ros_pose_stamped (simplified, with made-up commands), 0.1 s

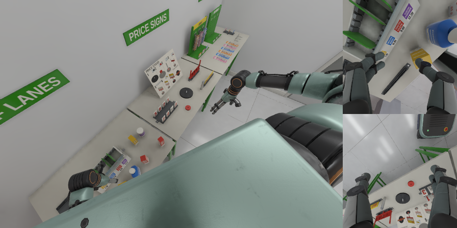R 357 -508 291, 0 0 -100, 0 100 0, 126, tips 0 -75 146, 12 74 147, -12 74 147. L 274 296 147, 4 3 -100, -48 -87 -4, 66, tips 0 42 146, 12 -41 146, -12 -41 146. Base. Camera 113 -30 911, 47 -21 -86, -42 -91 0
right_pose: {position: {x: 0.3571, y: -0.5080, z: 0.2909}, orientation: {x: 0.000, y: -1.000, z: -0.001, w: 0.002}}
right_gripper: {position: 0.1261}
right_thumb: {thumb_x: 0.0000, thumb_y: -0.0749, thumb_z: 0.1456}
right_index: {index_x: 0.0115, index_y: 0.0736, index_z: 0.1467}
right_middle: {middle_x: -0.0115, middle_y: 0.0736, middle_z: 0.1467}
left_pose: {position: {x: 0.2736, y: 0.2957, z: 0.1471}, orientation: {x: -0.968, y: 0.250, z: -0.014, w: 0.019}}
left_gripper: {position: 0.0663}
left_thumb: {thumb_x: 0.0000, thumb_y: 0.0424, thumb_z: 0.1455}
left_index: {index_x: 0.0115, index_y: -0.0409, index_z: 0.1465}
left_middle: {middle_x: -0.0115, middle_y: -0.0411, middle_z: 0.1463}
base: {forward: 0.0000, left: 0.0000, turn_left: 0.000}

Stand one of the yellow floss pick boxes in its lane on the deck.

right_pose: {position: {x: 0.3572, y: -0.5081, z: 0.2907}, orientation: {x: 0.000, y: -1.000, z: -0.001, w: 0.001}}
left_pose: {position: {x: 0.2558, y: 0.2803, z: 0.1492}, orientation: {x: -0.986, y: 0.169, z: -0.010, w: 0.012}}
left_gripper: {position: 0.0669}
left_thumb: {thumb_x: 0.0000, thumb_y: 0.0419, thumb_z: 0.1452}
left_index: {index_x: 0.0115, index_y: -0.0413, index_z: 0.1465}
left_middle: {middle_x: -0.0115, middle_y: -0.0414, middle_z: 0.1463}
